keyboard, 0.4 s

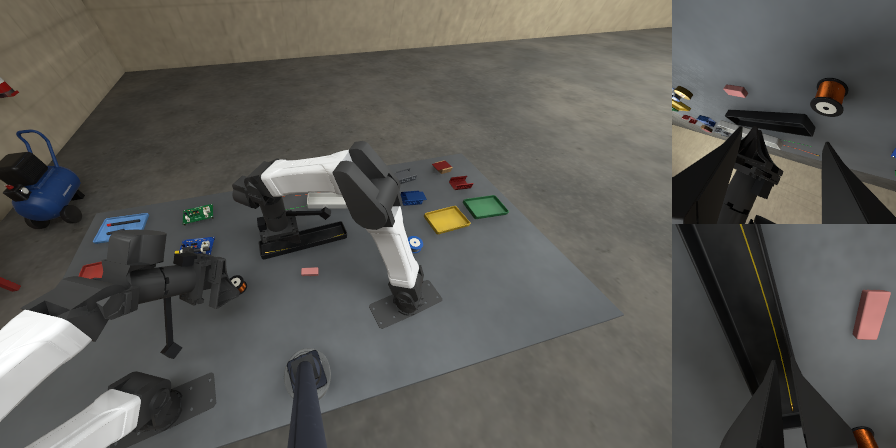R -116 583 418, -1 100 2, 26 3 -96, 14. L -263 525 229, 43 72 54, -89 24 39, 75. Camera 640, 0 78 63, 100 0 0

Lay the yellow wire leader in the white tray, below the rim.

R> a4 f35 w9
